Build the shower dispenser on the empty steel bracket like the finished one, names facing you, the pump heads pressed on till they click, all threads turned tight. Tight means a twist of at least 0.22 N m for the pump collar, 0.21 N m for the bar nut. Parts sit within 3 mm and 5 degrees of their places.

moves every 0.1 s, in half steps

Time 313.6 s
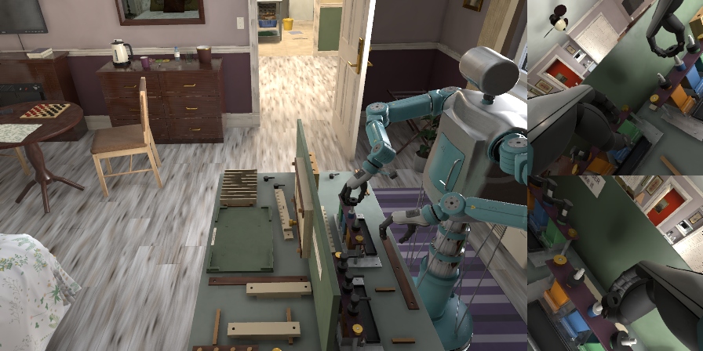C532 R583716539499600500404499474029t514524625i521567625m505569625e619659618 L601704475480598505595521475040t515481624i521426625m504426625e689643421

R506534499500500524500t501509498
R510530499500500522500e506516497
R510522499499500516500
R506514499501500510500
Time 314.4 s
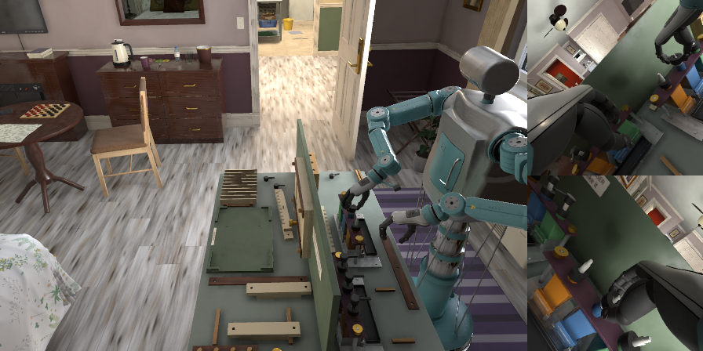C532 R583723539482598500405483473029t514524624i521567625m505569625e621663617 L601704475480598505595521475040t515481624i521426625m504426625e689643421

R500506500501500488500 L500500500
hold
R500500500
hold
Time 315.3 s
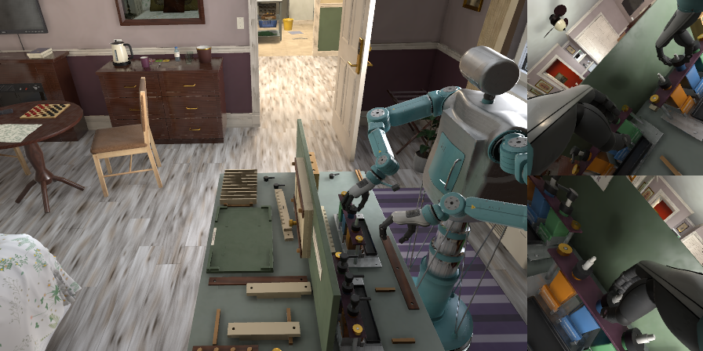C532 R584725539489599501404490474029t516524624i521567625m505568625e621664617 L602704475480598505595521475040t515481624i521426625m504426625e689643421

R496506500
R490502501500500498500
R490502501499500492500
R494504501499500486500
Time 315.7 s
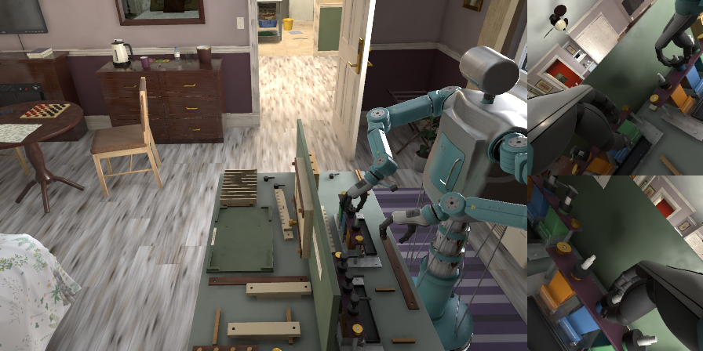C532 R583726539492600501404492474029t516524624i521567625m505568625e621664617 L602704475480598505595521475040t515481624i521426625m504426625e689643421

R498504500501500484500
R500504498501500486500
hold
hold
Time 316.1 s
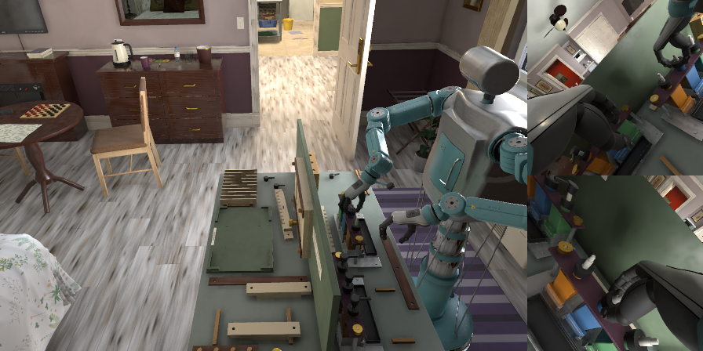C532 R583727539501600501404501474029t516524624i521567625m505568625e621664616 L602704475480598505595521475040t515481624i521426625m504426625e689643421

hold
Rt500505499i500497499m500498499
Rt500499500i500499500m500499500
Ri500501500m500501500
Rt500499500i500502500m500502500
Rt500498500i500503500m500503500
Rt500497500i500503500m500503500
Rt500492500i500509500m500508500
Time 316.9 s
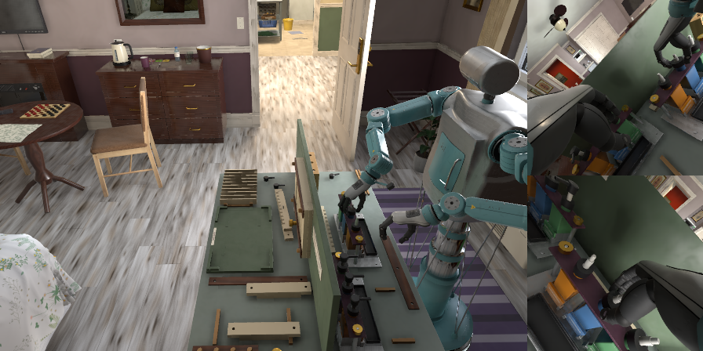C532 R583727539501600501404501474034t515522624i521570625m504571625e621664616 L602704475480598505595521475040t515481624i521426625m504426625e689643421

Rt500488500i500514500m500513500
Rt500485500i500517500m500516500
hold
hold
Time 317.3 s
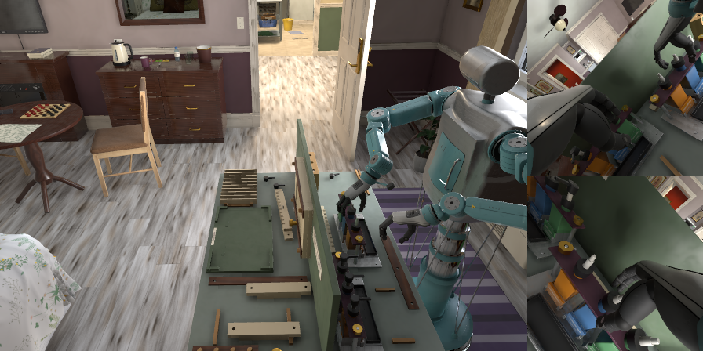C532 R583727539501600501404501474065t515507625i521587625m504587625e621664616 L602704475480598505595521475040t515481624i521426625m504426625e689643421

hold
R500500502
hold
hold
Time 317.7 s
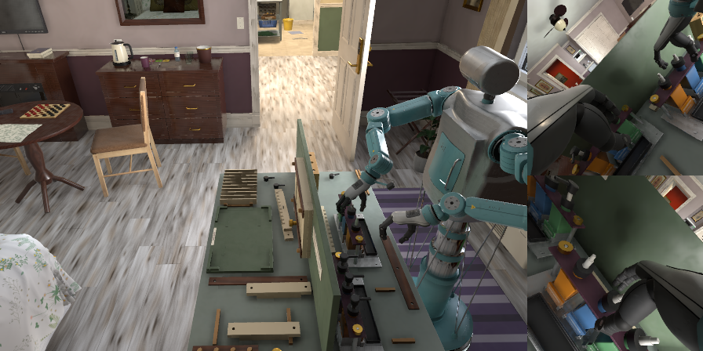C532 R583727539501600501404501474070t515504624i521589625m504589625e621664616 L602704475480598505595521475040t515481624i521426625m504426625e689643421

hold
R498500500500496500500
R496500504500492502500
R496502496498488502500e497492506
R498502478498486500500
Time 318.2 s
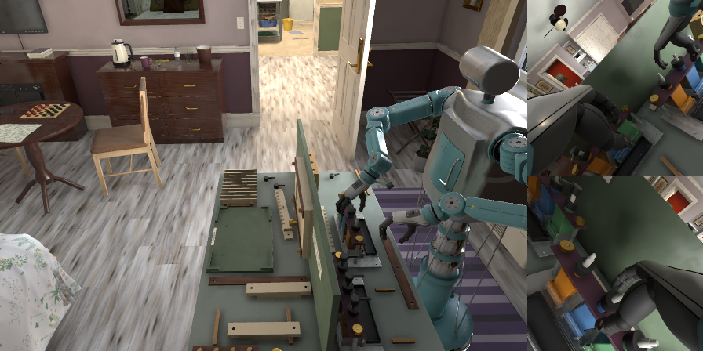C532 R583727539500600500405500468070t515504624i521589625m504589625e620663618 L602704475480598505595521475040t515481624i521426625m504426625e689643421

R493500465500486500500
R486498459500486500500
R477500464500486500500
R471500469500486500500
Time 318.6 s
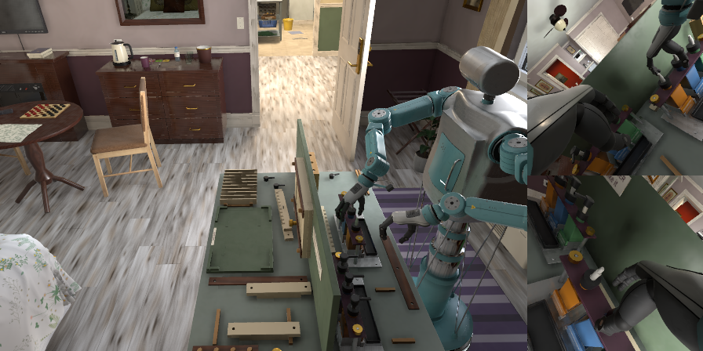C532 R580727531500600500409500459070t515504624i521589625m504589625e620663611 L602704475480598505595521475040t515481624i521426625m504426625e689643421

R466500479500486500500
R465498495500486500500
R465500511498488500500
R466500523
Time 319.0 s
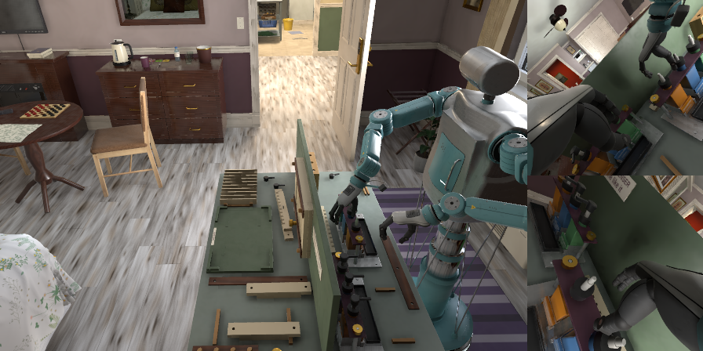C532 R573727529500600500414500450070t518504625i521589625m504589625e621662608 L602704474480598505595521475040t515481624i521426625m504426625e689643421

R473502537t496500500
R484504548t493499500
R502506548t490495499e496494543
R524506542502500500500t489489499
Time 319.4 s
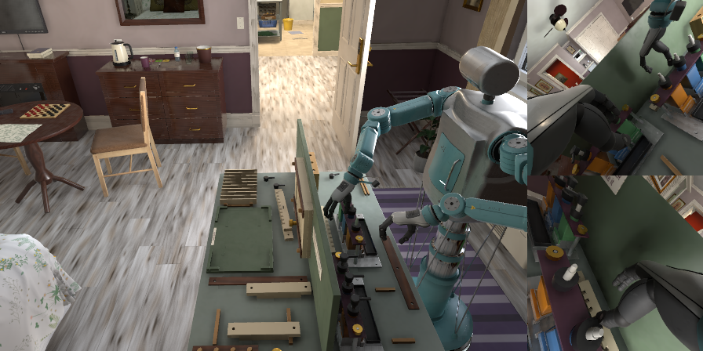C532 R569727536500600500414500450061t517513625i521589625m504589625e620661614 L601704474480598505595521475040t515481624i521426625m504426625e689643421

R538504525t494487498
R544504502t499488499
R537502485t502492499
R525502472t503496500
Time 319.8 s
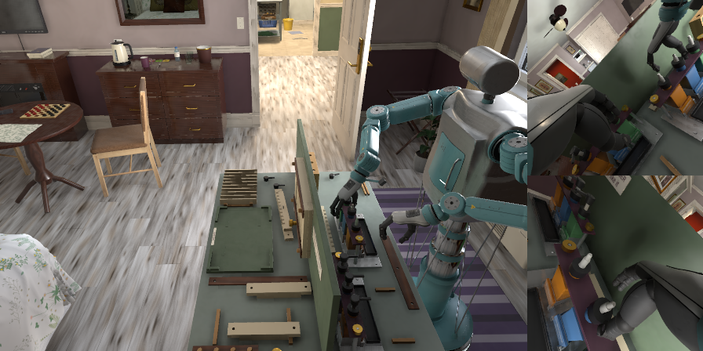C532 R577727538500600500414500450074t509500623i521589625m504589625e620662618 L602704475480598505595521475040t515481624i521426625m504426625e689643421

R511502463t504499500
R494500462t505502501
R479500468t506504501
R464500479t505507501
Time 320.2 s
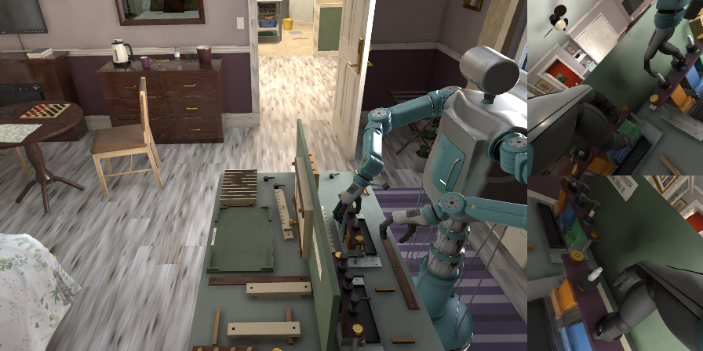C532 R577727531500600500414500449078t515496624i521589625m504589625e621663611 L602704475480598505595521475040t515481624i521426625m504426625e689643421

R458500500t502509501
R460500520t499509500
R469502535t495508500
R482504546t491505500e496492539
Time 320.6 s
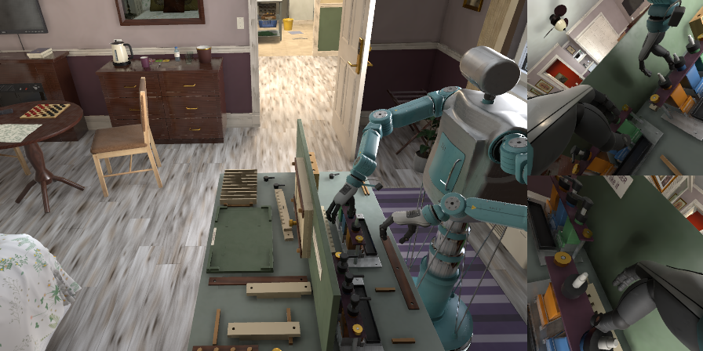C532 R570727531500600500413500450065t524508624i521589625m504589625e621663609 L602704474480598505595521475040t515481624i521426625m504426625e689643421

R502504548t489499500
R522506544t487493500
R539508527t490487500
R545506504t496485500
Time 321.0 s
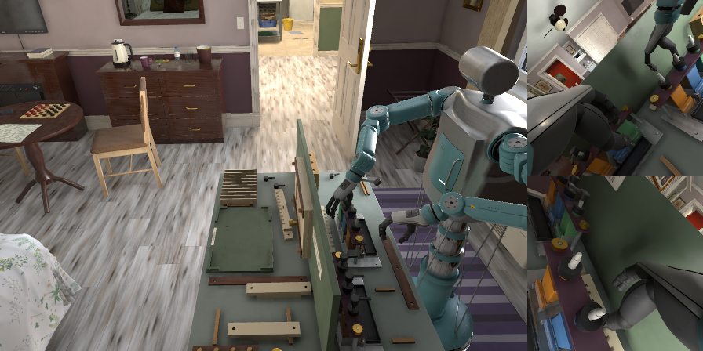C532 R573728539500600500413500450061t510513624i521589625m504589625e620662618 L601704475480598505595521475040t515481624i521426625m504426625e689643421

R537504483t500487499
R525502468t505490499
R510500461t507494500
R492500461t509500501
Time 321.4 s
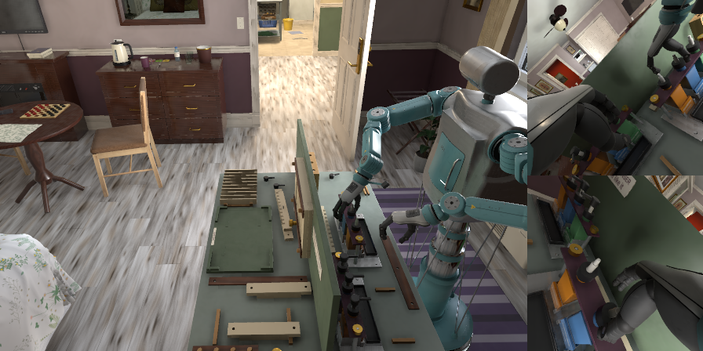C532 R578728534500600500414500449077t508497623i521589625m504589625e620663615 L602704475480598505595521475040t515481624i521426625m504426625e689643421

R475500468t509503501
R462500483t506507501
R458500502t502508501
R462500522t498508500e496490502
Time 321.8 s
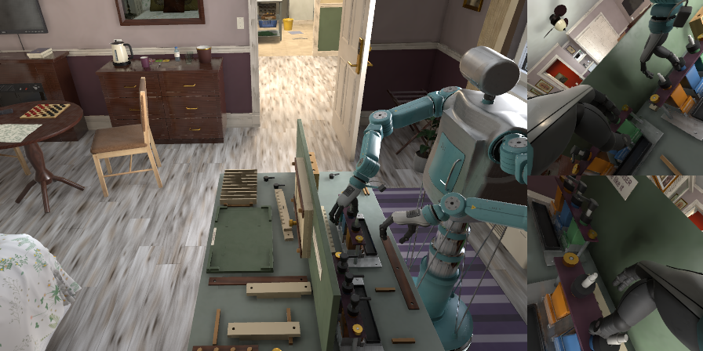C532 R573728529501600500414501450075t522499624i521589625m504589625e621663608 L602704474480598505595521475040t515481624i521426625m504426625e689643421

R471500537t494508500
R484502548
R504504548t489498500
R526506542t487492500
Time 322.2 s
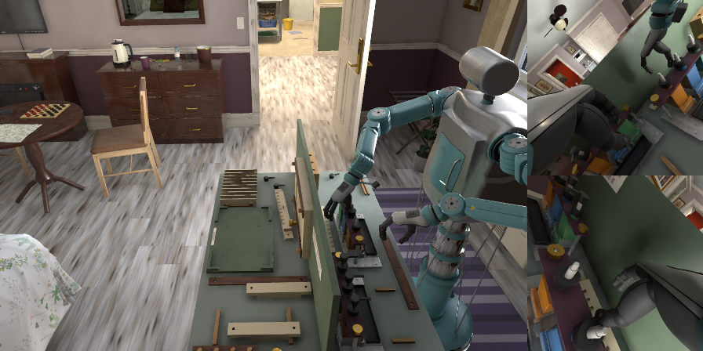C532 R569727535500600500413500450058t523516624i521589625m504589625e620662614 L601704474480598505595521475040t515481624i521426625m504426625e689643421

R540508522t489486500
R544506500t495484500
R536504481t500487499
R525502466t504491500
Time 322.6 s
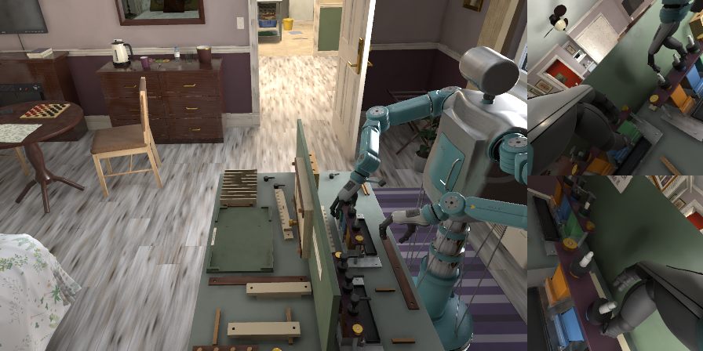C532 R577728538500600500414500450072t506502624i521589625m504589625e620663618 L601704475480598505595521475040t515481624i521426625m504426625e689643421

R508502461t507496500
R491500463t508501501
R483500471t508504501
Rt505507501
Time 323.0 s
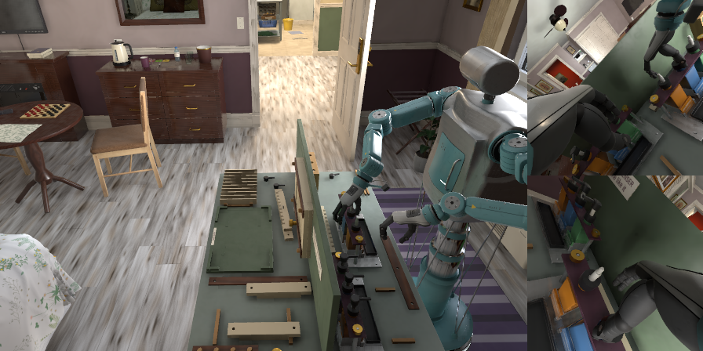C532 R577729530500600500414500449078t515496624i521589625m504589625e621664611 L602704475480598505595521475040t515481624i521426625m504426625e689643421

R494500499t503508501
Rt501508500
Rt499507500
R498500500
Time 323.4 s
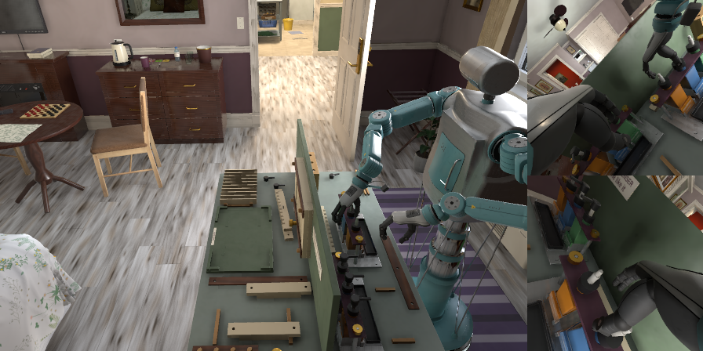C532 R576729530500600500414500450070t519504624i521589625m504589625e621664610 L602704475480598505595521475040t515481624i521426625m504426625e689643421

R494500501t497504500
R482500500
R468500503t496503500e499492488
R463502515t495503500e498490498
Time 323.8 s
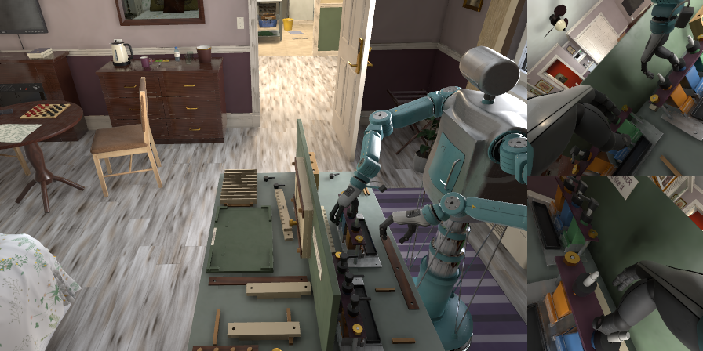C532 R573729530500600500414500450069t520505624i521589625m504589625e621663608 L602704475480598505595521475040t515481624i521426625m504426625e689643421

R467502531t493502500
R484504542t492500500
R502504544t490496500
R521504536t492492500
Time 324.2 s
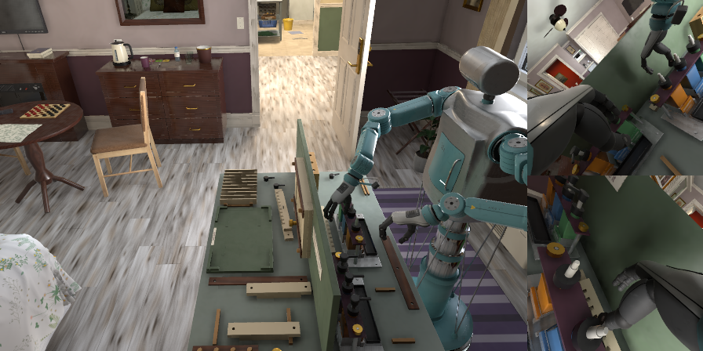C532 R569728536500600500413500450061t514513624i521589625m504589625e620662613 L601704475480598505595521475040t515481624i521426625m504426625e689643421

R536504523t496490500
R541502504t500492500
R537502487t503493500
R525502472t505495500
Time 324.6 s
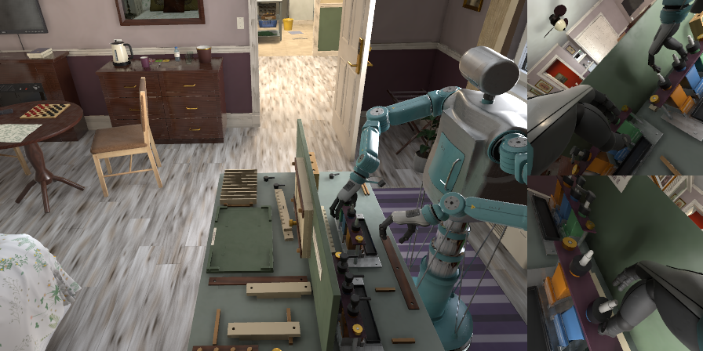C532 R577729538500600500414500450072t509502624i521589625m504589625e621664618 L601704475480598505595521475040t515481624i521426625m504426625e689643421

R516500460t506498500
R512498459t506501500
R511498467t507505500
R510500519t503505500e498494522
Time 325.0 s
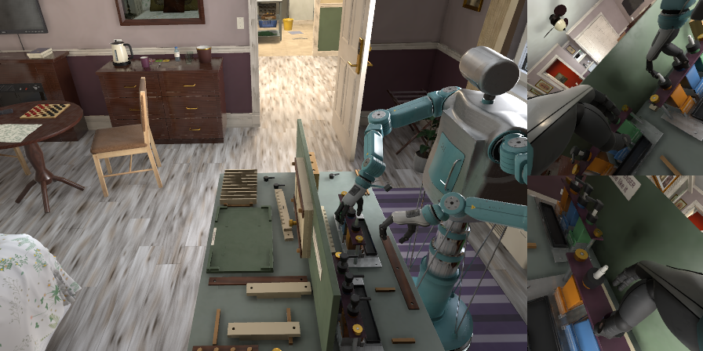C532 R580729531500600500414500449073t515501624i521589625m504589625e621665612 L602704474480598505595521475040t515481624i521426625m504426625e689643421

R500500570t501504500e496490567
R466500565e497490551
R440500528t499501500e496492502
R463500495
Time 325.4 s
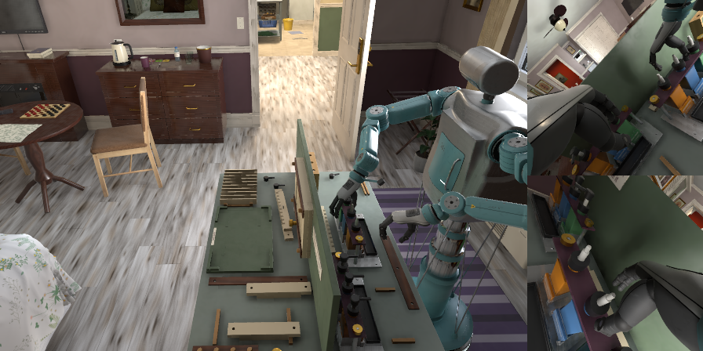C532 R574729541500600500414500450070t516504624i521589625m504589625e620663620 L602704475480598505595521475040t515481624i521426625m504426625e689643421

R508500481
R530500479
R532500473t503500501
R523500464
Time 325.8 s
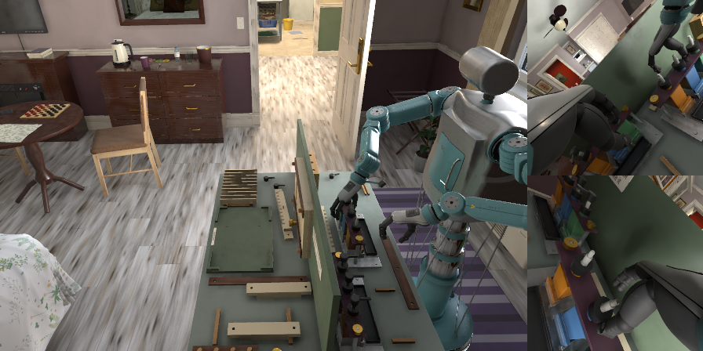C532 R576729539500600500414500450071t511503624i521589625m504589625e620663618 L601704475480598505595521475040t515481624i521426625m504426625e689643421

R514498457t506502501
R512498459t508506501
R510500475t506508501
R510500525t501504500
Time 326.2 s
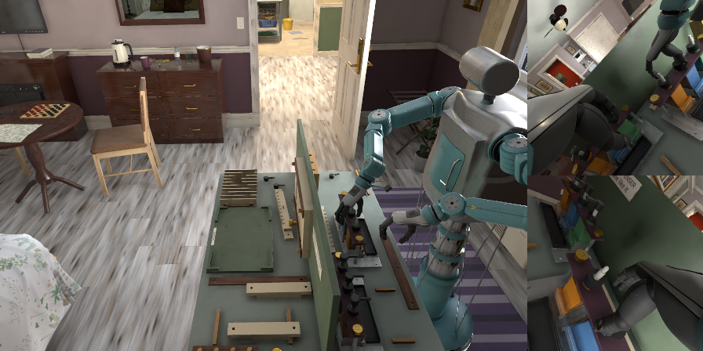C532 R580729531500600500414500450070t517504625i521589625m504589625e621664612 L602704474480598505595521475040t515481624i521426625m504426625e689643421

R502500570t499500500e496490569
R466500565t498499500
R440500528
R465500495
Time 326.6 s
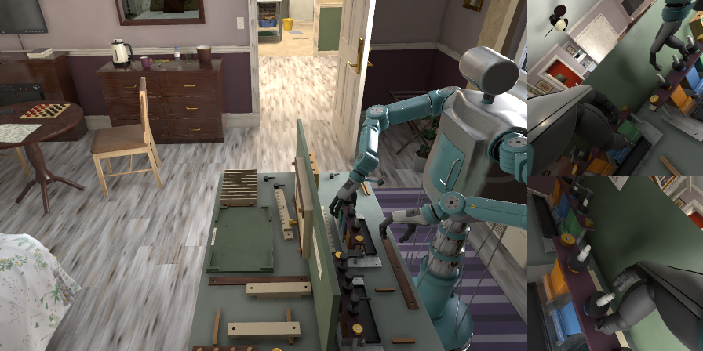C532 R574729541500600500414500450069t516505625i521589625m504589625e620663620 L602704475480598505595521475040t515481624i521426625m504426625e689643421

R508500481
R530500477
R532500473
R523500464t505500500
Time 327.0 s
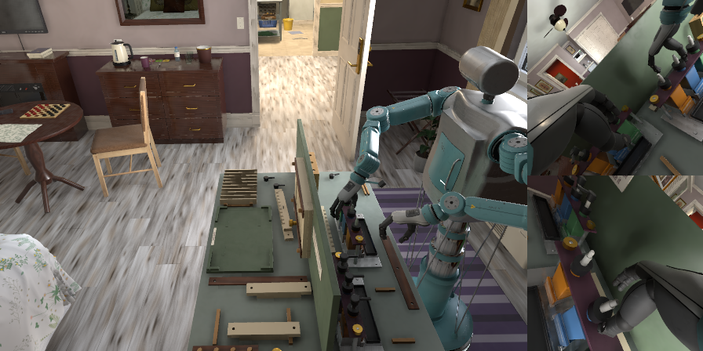C532 R576729538500600501414500450070t508504624i521589625m504589625e620663618 L601704475480598505595521475040t515481624i521426625m504426625e689643421

R518500454t509500500
R514498457t511504501
R515496466t514507501
R510498517t511508501e498494522
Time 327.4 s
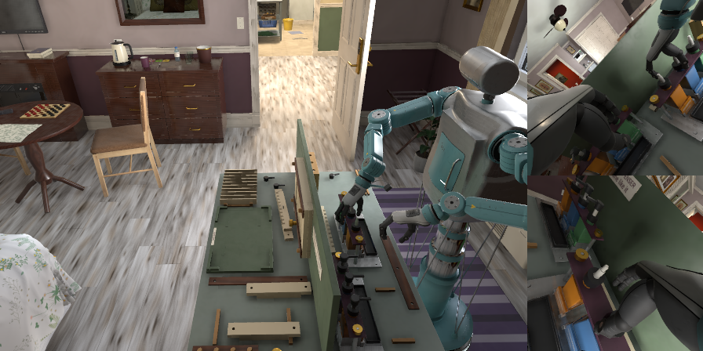C532 R580729531500600500414500449071t517503624i521589625m504589625e621664612 L602704475480598505595521475040t515481624i521426625m504426625e689643421

R500500568t500502500e496490567
R466500565t496500500e496490549
R440500528e498492502
R465500495t497499500
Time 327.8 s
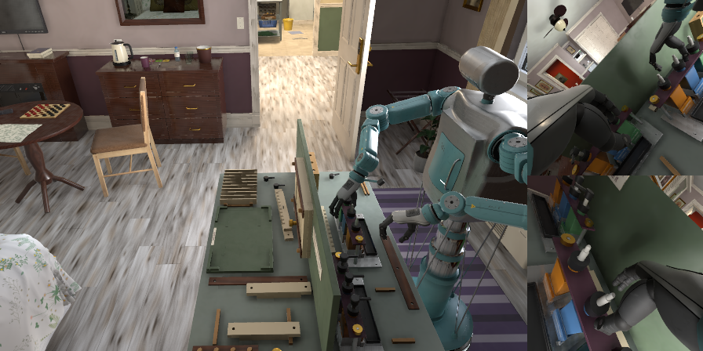C532 R576729541500600500414500450069t517505624i521589625m504589625e620662620 L602704475480598505595521475040t515481624i521426625m504426625e689643421

R508500481t499499500
R532500479
R532500473
R525500464t506499501
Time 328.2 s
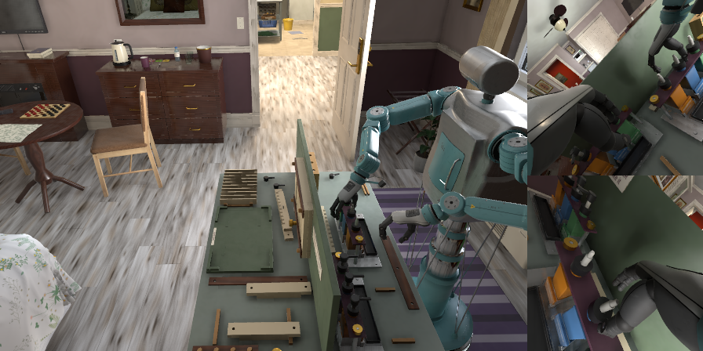C532 R577729538500600501414500450071t509503624i521589625m504589625e620663618 L601704475480598505595521475040t515481624i521426625m504426625e689643421

R516500458t508501501
R523498464t513503501
R525498484t511508501
R522500522t503504500
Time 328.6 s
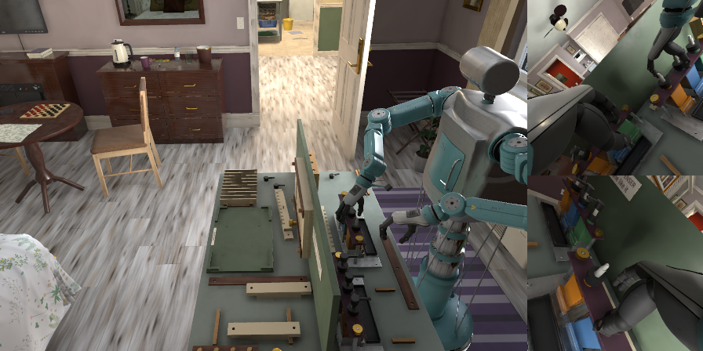C532 R581729532500600500414500449071t518503624i521589625m504589625e621664614 L602704474480598505595521475040t515481624i521426625m504426625e689643421

R515498551t498501500e497492553
R508498541t496500500
hold
R500500500
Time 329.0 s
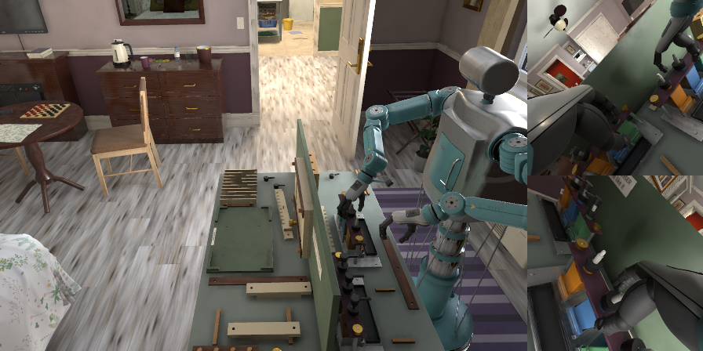C532 R583729539500600500414500450069t516505624i521589625m504589625e620663621 L602704475480598505595521475040t515481624i521426625m504426625e689643421

hold
Rt500503500i500497500m500497500
Rt500506500i500495500m500495500
Ri500495500
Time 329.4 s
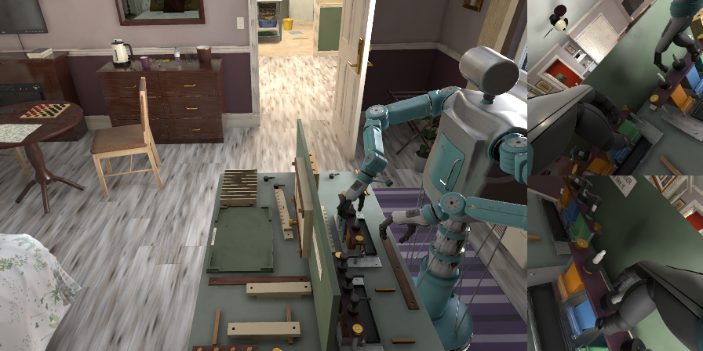C532 R583729539500600500414500450065t515507624i521587625m504587625e620663621 L602704475480598505595521475040t515481624i521426625m504426625e689643421

Rt500505500i500495500m500495500
Rt500505500i500495500m500495500
Ri500495500m500495500
Rt500504500i500495500m500495500
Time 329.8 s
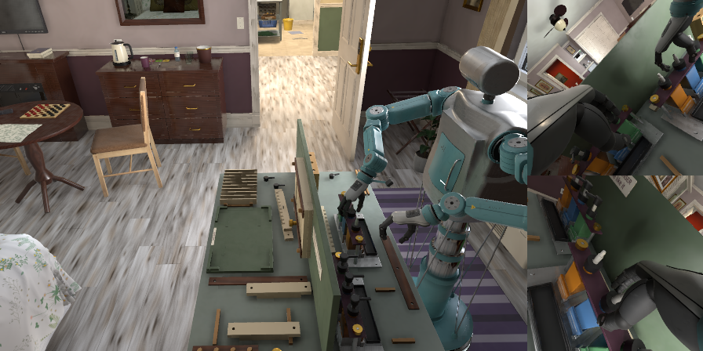C532 R583729539500600500414500450053t515513624i521581625m505581625e620663621 L602704475480598505595521475040t515481624i521426625m504426625e689643421

Rt500504500i500495500m500495500
Rt500504500i500495500m500495500
Rt500504500i500495500m500495500
Rt500504500i500495500m500495500
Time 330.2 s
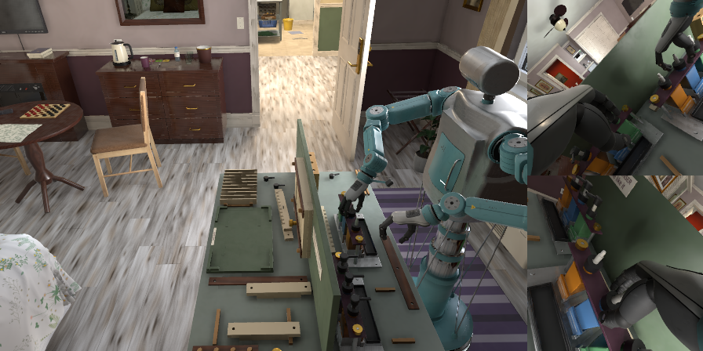C532 R583729539500600500414500450044t515517624i521575625m505575625e620663621 L602704475480598505595521475040t515481624i521426625m504426625e689643421

Rt500504500i500495500m500495500
Rt500504500i500495500m500495500
Rt500504500i500495500m500495500
Rt500504500i500495500m500495500
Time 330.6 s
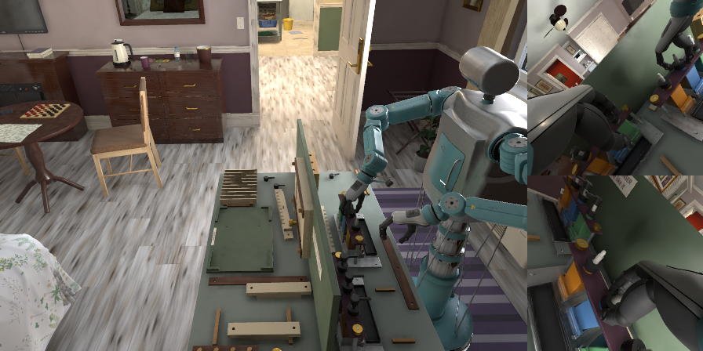C532 R583729539500600500414500450033t516521624i521569625m505569625e620663621 L602704475480598505595521475040t515481624i521426625m504426625e689643421

Rt500501500i500495500m499495500
Rt500504499i500497499m500499499
Rt501516496i499491497m500496498
Rt502528492i499485495m500493497
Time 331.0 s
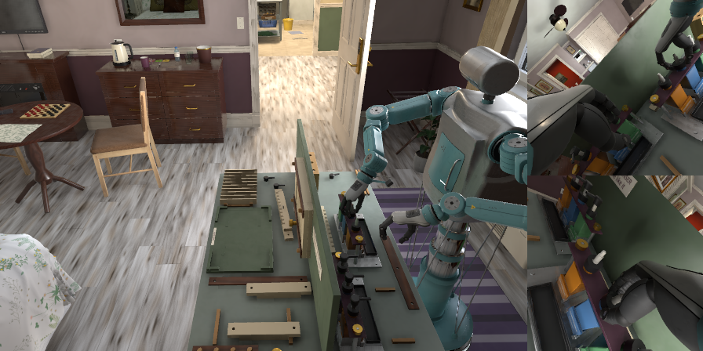C532 R583729539500600500414500450029t516523624i521566625m504567625e620663621 L601704475480598505595521475040t515481624i521426625m504426625e689643421

Rt502530490i499482494m500491496
Rt502529491i499481494m500489497
hold
hold
Rt503529490m501490496
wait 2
R500500500500510500500
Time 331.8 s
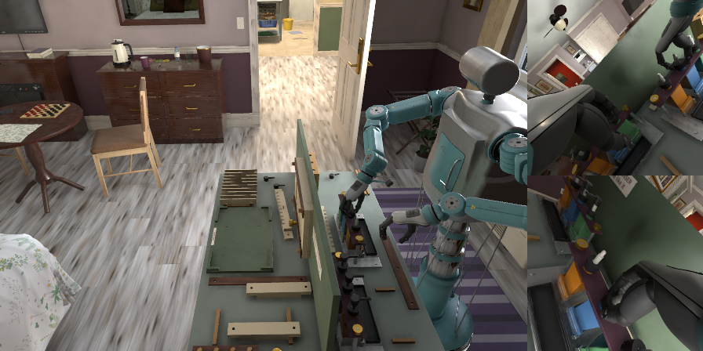C532 R583729539500600500414500450027t515524624i521565625m504566625e620663621 L602704475480598505595521475040t515481624i521426625m504426625e689643421

R500500500500520500500
R500500500500522500500
R498500500500524500500
R498500502500524500500
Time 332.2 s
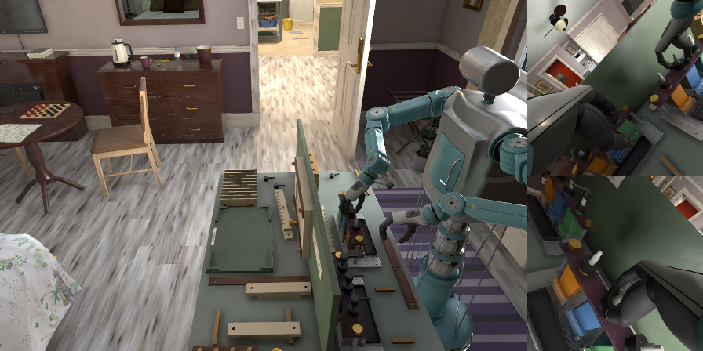C532 R583729539500600500407500463027t513524624i521565625m504567625e621665619 L602704475480598505595521475040t515481624i521426625m504426625e689643421

R498500502500524500500
R498500502500524500500
R498500504502526500500t508529491i499483494m500488496
R496500504502526500500
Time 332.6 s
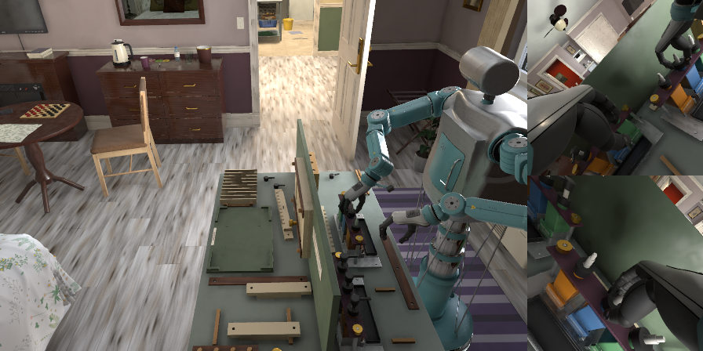C532 R583729539500600500402500479027t510524624i521564625m505568626e621666615 L602704475480598505595521475040t515481624i521426625m504426625e689643421

R496500504502526500500t511529491m500487495
R498500504500526500500e502500480
R498500504500524500500t513530490
R498500504502516500500
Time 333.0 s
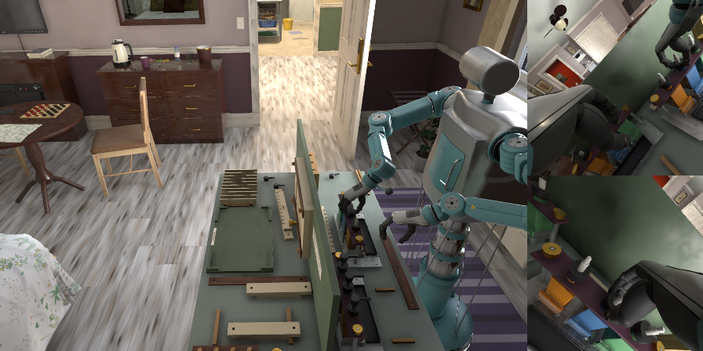C532 R583729539500600500400500496027t509524624i522563625m505568626e622667611 L601704475480598505595521475040t515481624i521426625m504426625e689643421

hold
R498500504500504500500t515530490
hold
Rt513523494i499488496m500490497
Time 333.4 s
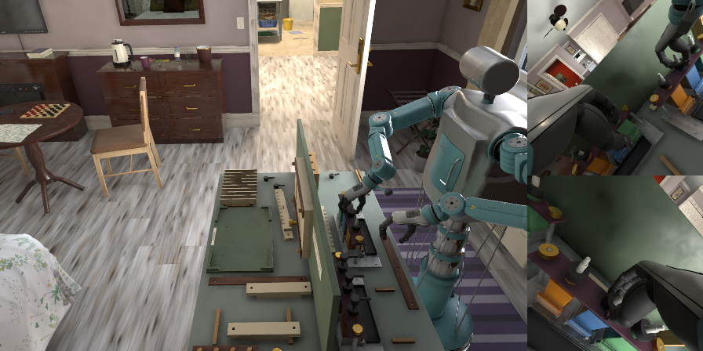C532 R583729539500600500400500498027t509524624i522563625m505568626e622667611 L602704475480598505595521475040t515481624i521426625m504426625e689643421

Rt504508499i499496499m500497499
Rt500499500i500501500m500501500
Rt500499500
Rt501499500i500502500m500502500
Rt501498500i499502500m500503500
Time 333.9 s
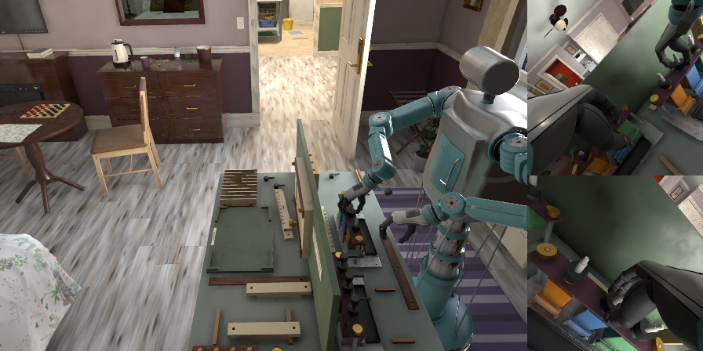C532 R583729539500600500400500499032t508521624i522566625m505570626e622667611 L602704475480598505595521475040t515481624i521426625m504426625e689643421

R500500502t502496500i499507500m500506500
Rt505491500i499514500m500510500
Rt505493500i499515499m500507499
Rt504496501i500508500
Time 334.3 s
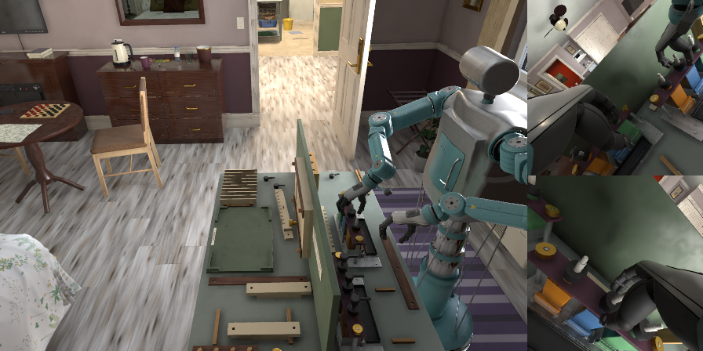C532 R583729539500600500400500499050t513514624i521580625m504579625e622667611 L601704475480598505595521475040t515481624i521426625m504426625e689643421

Rt503500500i500502500m500501500
hold
Ri500499500 L500500504
L508502523500506500500
R500496500 L517506549500516500500
